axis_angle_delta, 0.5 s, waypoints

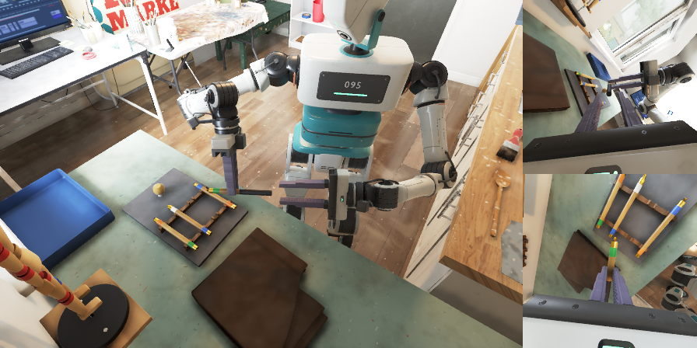R 468 -313 998, 39 10 -92, -92 5 -38, 13. L 470 -169 1009, 0 -99 -12, -40 -11 91, 40. Base. Camera 971 -147 1612, -68 -11 -73, -15 99 -1

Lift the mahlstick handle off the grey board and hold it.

right position: 0.0 0.6 0.0; rotation: 0.88 -0.44 0.18 0.3; gripper: 0.8
left position: 0.0 -0.2 0.0
